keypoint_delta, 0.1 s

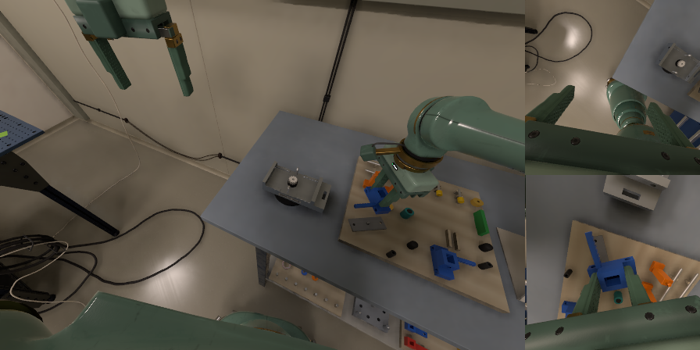R 288 390 249, 2 100 0, -8 0 100, 36. L -186 157 324, 0 100 0, 98 0 -19, 110. Base. Camera 515, 0 78 62, 100 0 0

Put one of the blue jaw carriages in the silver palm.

R452496519491499534504499464 L500500500500500500500500500 B500500500
